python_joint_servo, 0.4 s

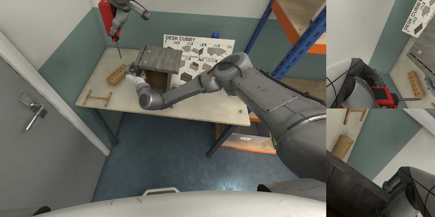R joints 70 19 -111 75 -36 -67 49, 740 67 1051, 96 -27 0, 27 96 4, 11, tips 15 31 134, 24 57 135, 7 58 135, -11 59 131. L joints 117 42 -107 88 -106 71 -130, 698 122 1274, 10 53 -84, -98 21 2, 35, tips 14 -24 134, 25 -76 136, 6 -76 135, -11 -75 131. Torso joints 887. Base. Head -5 56. Camera 131 -4 1573, 55 -5 -83, -9 -100 0
right.servo_j([1.221, 0.327, -1.940, 1.307, -0.637, -1.177, 0.864])
right.gripper.move(0.011)
right.move_thumb(0.015, 0.031, 0.134)
right.move_index(0.024, 0.057, 0.135)
right.move_middle(0.007, 0.058, 0.135)
right.move_ring(-0.011, 0.059, 0.131)
left.servo_j([2.043, 0.735, -1.864, 1.537, -1.847, 1.241, -2.270])
left.gripper.move(0.035)
left.move_thumb(0.014, -0.024, 0.134)
left.move_index(0.025, -0.076, 0.136)
left.move_middle(0.006, -0.076, 0.135)
left.move_ring(-0.011, -0.075, 0.131)
torso.move(0.887)
base.move(0.000, 0.000, 0.000)
head.move(-0.089, 0.976)

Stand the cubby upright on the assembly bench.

right.servo_j([1.197, 0.478, -1.903, 1.468, -0.782, -1.295, 1.024])
right.gripper.move(0.000)
right.move_thumb(0.025, 0.089, 0.097)
right.move_index(0.018, 0.026, 0.115)
right.move_middle(0.005, 0.041, 0.125)
right.move_ring(-0.011, 0.050, 0.127)
left.servo_j([2.039, 0.970, -1.922, 1.736, -1.922, 1.187, -2.277])
left.gripper.move(0.020)
left.move_thumb(0.030, -0.075, 0.109)
left.move_index(0.022, -0.045, 0.124)
left.move_middle(0.006, -0.060, 0.128)
left.move_ring(-0.011, -0.068, 0.129)
